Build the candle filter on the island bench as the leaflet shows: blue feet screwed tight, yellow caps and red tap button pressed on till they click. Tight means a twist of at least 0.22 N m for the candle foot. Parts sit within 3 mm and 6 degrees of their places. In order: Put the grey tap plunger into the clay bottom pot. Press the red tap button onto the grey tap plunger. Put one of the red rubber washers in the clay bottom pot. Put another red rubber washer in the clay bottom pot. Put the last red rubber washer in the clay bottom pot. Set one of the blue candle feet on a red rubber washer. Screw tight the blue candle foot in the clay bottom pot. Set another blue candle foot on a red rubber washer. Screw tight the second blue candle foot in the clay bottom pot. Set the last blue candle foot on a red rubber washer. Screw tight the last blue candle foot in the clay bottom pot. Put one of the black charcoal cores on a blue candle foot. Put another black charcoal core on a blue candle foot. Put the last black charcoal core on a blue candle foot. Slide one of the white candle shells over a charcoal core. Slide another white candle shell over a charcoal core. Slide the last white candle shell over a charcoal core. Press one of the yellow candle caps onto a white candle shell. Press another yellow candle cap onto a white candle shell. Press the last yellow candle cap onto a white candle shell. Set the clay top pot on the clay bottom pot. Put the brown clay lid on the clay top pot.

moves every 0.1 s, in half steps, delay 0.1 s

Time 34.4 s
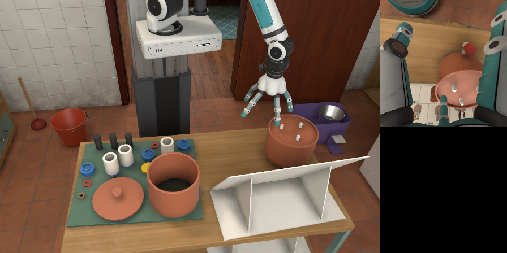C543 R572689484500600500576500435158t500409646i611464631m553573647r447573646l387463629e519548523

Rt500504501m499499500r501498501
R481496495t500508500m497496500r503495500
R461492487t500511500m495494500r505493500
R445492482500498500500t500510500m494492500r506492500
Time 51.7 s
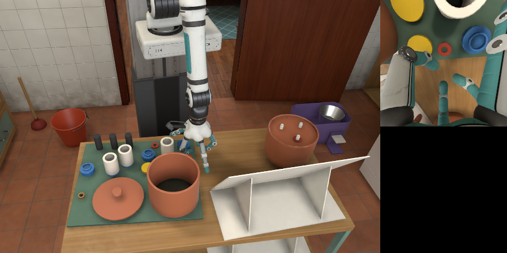C543 R499719454500600500585500552035t500474632i613463629m515521632r485521632l387463629e490561489

hold
R499498502500500500500
hold
hold
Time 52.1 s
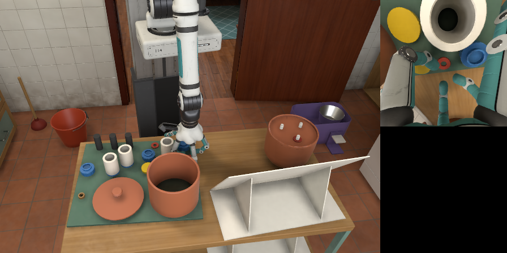C543 R498720454500600500586500551035t500474632i613463629m515521632r485521632l387463629e489562488

R497524500
R497546500
R499546502
R500532500
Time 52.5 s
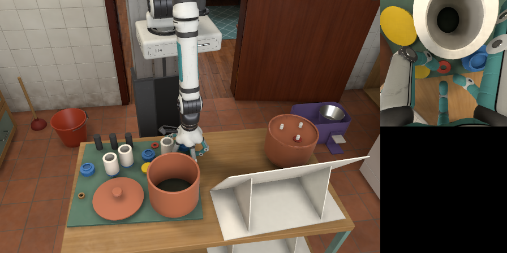C543 R497727454500600500586500551035t500474632i613463629m515521632r485521632l387463629e490568484

R498516503
hold
Rr500501501
R499502502t500499501m501501501
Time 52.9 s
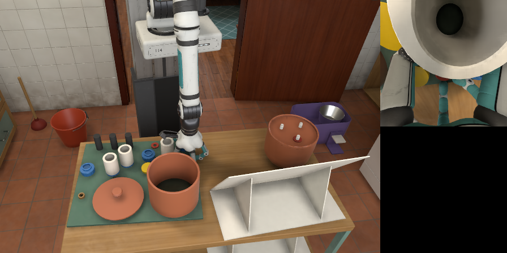C543 R498729454500600500586500551034t500475632i613463629m515520632r485520632l387463629e490569483

Rt500501501m500499501r501500501
Rt500504501m498497501r502497501
hold
Rt500504501m497496501r503497501
Rt500504500m497496500r503497500
Rt500499500m500501500r503496500
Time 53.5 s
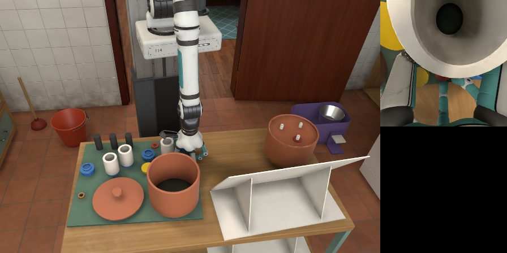C543 R498729454500600500586500551027t500479633i613463629m513518633r487517633l387463629e490569483

Rt500500499i499500500m499499499r501499499
Rt500503498i497501503m498497498r501498498l503501502
R496502502i495502505l505502505
R496496502t500503499i495502504l506502505
R497488500i495502504l506502505
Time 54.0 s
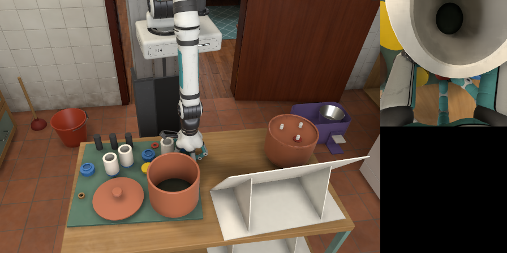C543 R498729454500600500586500551026t500479632i608465634m513518632r487517632l391465633e490569483

R497476500r502498499l506502505
R499464502t500503498i494502504l506502505
R498452503t500504498i494502504m498497498r502498499l506502504
R499448502i494502504
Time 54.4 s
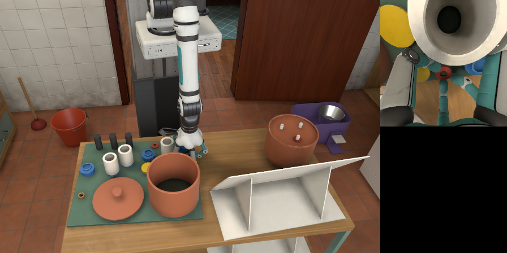C543 R498724454500600500586500551026t500479632i603467638m513517632r488517632l397466638e489563487

R499466502i493502504
R499488502i493502504l505502503
Ri493502504l506502504
Ri494502503l506502504
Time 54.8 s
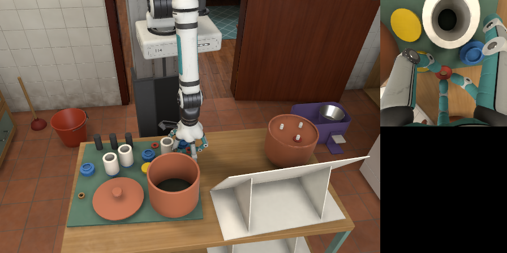C543 R498718454500600500586500551026t500479632i595469642m513517632r488517632l403468641e489560489

R503496502500502500500
R529484505500508500500
R557472509500512500500l500500499
R580464512500516500500
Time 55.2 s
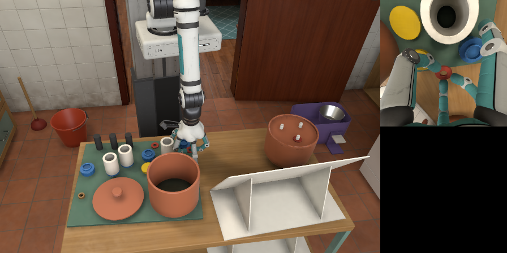C543 R502716454500600500588500548026t500479632i590471645m513517632r488517632l408470644e492558492

R590460512500520500500l500500499
R594458513500522500500i499500501l503501501
R594458513498520499500
R596458514498520499500
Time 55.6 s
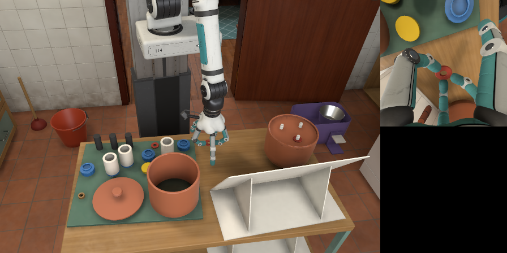C543 R522708457499600500594501534026t500479632i590471645m513517632r488517632l409470644e502554500

R594458513501522498500
R596462514501522498500
R597464513500520497500
R597464513498520499500
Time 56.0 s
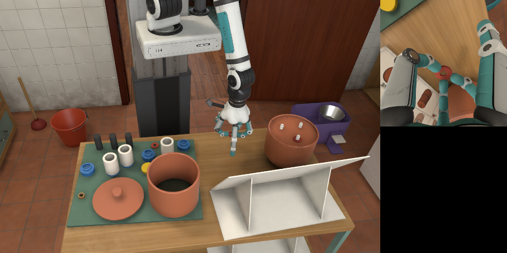C543 R543700460499600499598501519026t500479632i589471646m513517632r488517632l411471645e510552507

R596464514500520500500
R596468514501520498500
R597468513501520498500
R597470513501522498500
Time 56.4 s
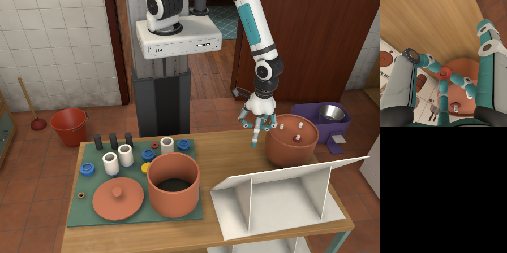C543 R564693462499600499600501504026t500479632i589471646m513517632r488517632l411471645e518554512

R594474513500520497500
R573498511498512499500
R547520509
R522520505
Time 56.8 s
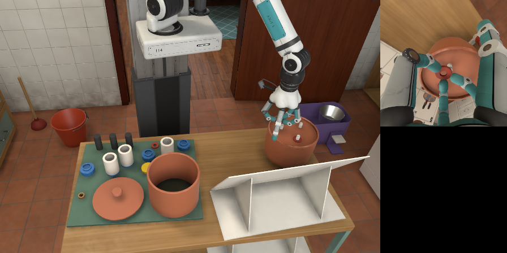C543 R583691465499600499600501492026t500479632i589471646m513517632r488517632l411471645e525559513

R504506501
hold
hold
R498504503501500498500
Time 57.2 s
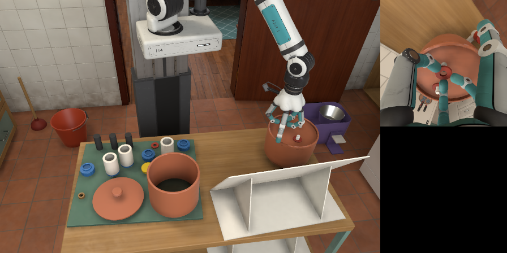C543 R584692465499600499600501492026t500479632i589471646m513517632r488517632l411471645e526560513

R498512503
R496516502503500502500
R496516502503500505500
R499516502502500507500
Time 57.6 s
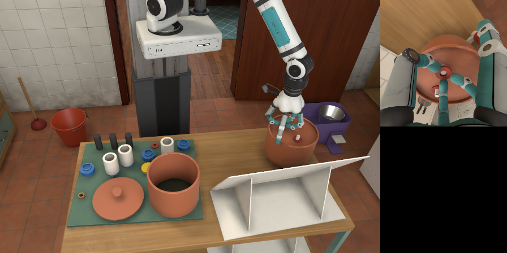C543 R584695465498600501600502492026t500479632i589471646m513517632r488517632l411471645e528563511

R499516502502500507500
R499508502502500504500t500504497r501497498
hold
hold
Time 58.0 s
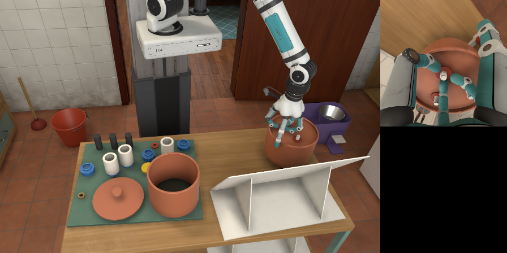C543 R584698465494600502600506492026t500479632i589471646m512517632r488517632l411471645e529566510

R496498502
Rt500503498m499497499r501498499
Rt500501500m500499500r500499500
Rt500499500m500501500r500501500
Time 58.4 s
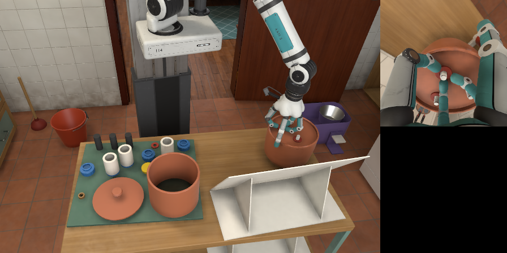C543 R584698465494600502600506492026t500479632i589471646m513517633r488517632l411471645e529566510

Rr499501500
Rt500498500m501501500
Rt500495500i511497494m503503500r497504500l490497495
Ri513496492l484495491
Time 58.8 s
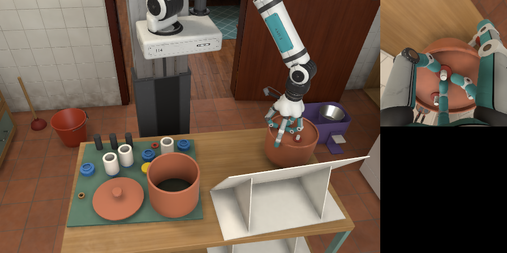C543 R584698465494600502600506492032t500476632i594469643m514519632r486519632l406469643e529566510

Ri513496492l487496492
R496492502i512496491l488496491
R483468505i511496491l490497492
R467446510500504500500i509497493
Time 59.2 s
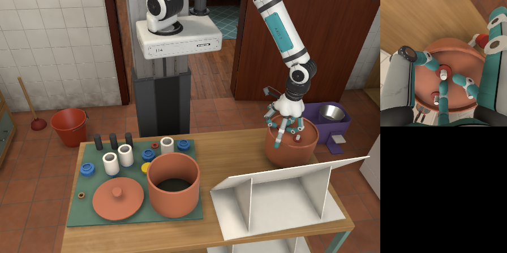C543 R583696465494600502600506492036t500474632i607465634m515521632r485521632l392465633e528563511

R439458516500524500500
R415486520497546500500l498499498
R407506521496562502500i501500499
R409510522496572502500
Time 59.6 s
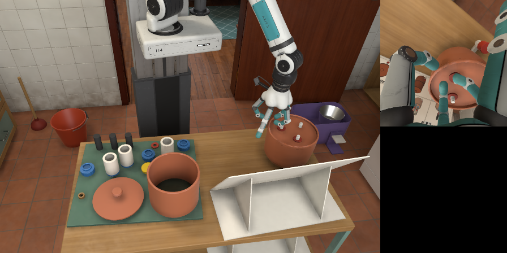C543 R565692470495600502590506457036t500474632i612464630m515521632r485521632l387463629e519554514

R410512523497576500500
R409512522496578499500
R409512522494578501500
R409512522496576502500
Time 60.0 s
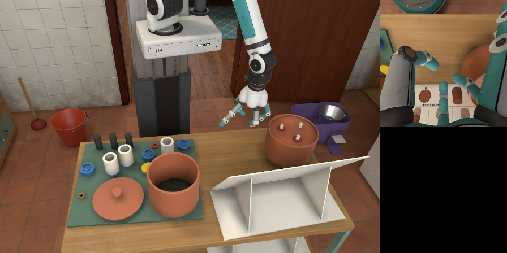C543 R548694474496600501557503418036t500474632i613464629m515521632r485521632l387463629e511548515

R409512522497576500500
R408512519497576500500
R406512515497578500500
R407512511497578500500
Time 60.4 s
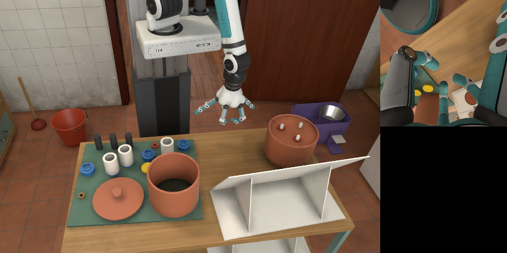C543 R529697477497600501503502400036t500474632i613464629m515521632r485521632l387463629e503544514

R407514508497576500500
R409514505497576500500
R408514501497576500500
R407516498497576500500
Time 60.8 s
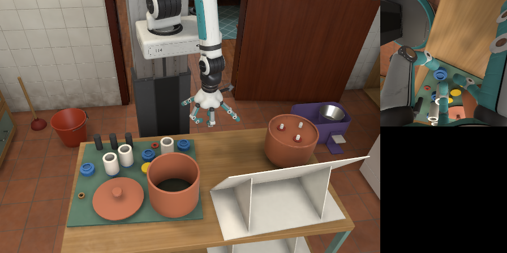C543 R510701478498600501448500415036t500474632i613464629m515521632r485521632l387463629e494543511

R408516494497576500500
R408514491497576500500
R407514488497576500500
R409516487498576499500
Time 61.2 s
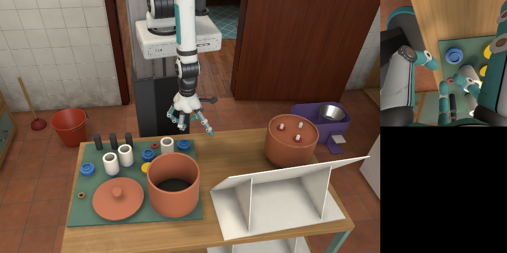C543 R490704476499600500410500457036t500474632i613464629m515521632r485521632l387463629e484544505

R410516485500576500500
R410518482499574502500
R411528483499556502500
R419542487499536502500
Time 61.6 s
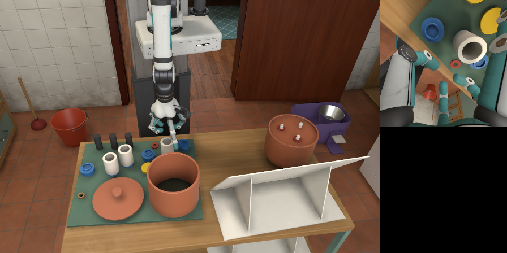C543 R471709472500600500400500507036t500474632i613464629m515521632r485521632l387463629e471548499

R445556492499518502500
R472560496
R491540498
R497514500
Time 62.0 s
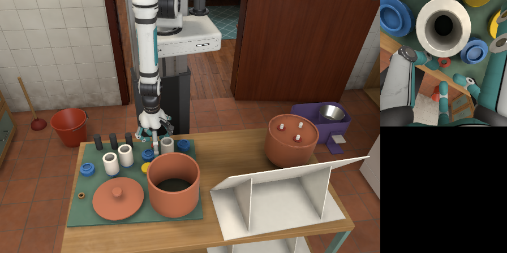C543 R463721471500600500401500515036t500474632i613464629m515521632r485521632l387463629e465558490

hold
hold
hold
hold
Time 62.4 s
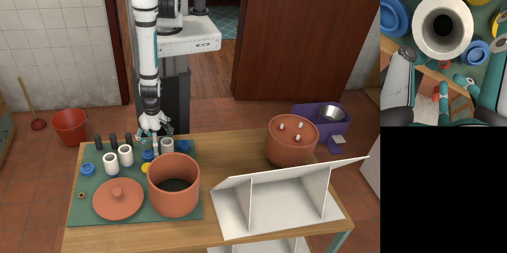C543 R463720471499600500401500515036t500474632i613464629m515521632r485521632l387463629e465558490

R502498501
hold
hold
hold
R499524502
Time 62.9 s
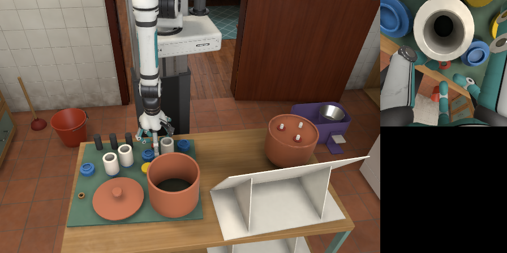C543 R464720471499600500401499515036t500474632i613464629m515521632r485521632l387463629e466558490

R499546502
R497546500
R497532500498500499500
R499516502
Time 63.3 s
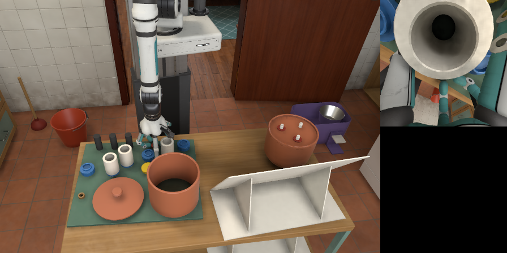C543 R463729471500600500401500515036t500474632i613464629m515521632r485521632l387463629e465566484

hold
R500502503t500500501m500501501r500500501
hold
hold
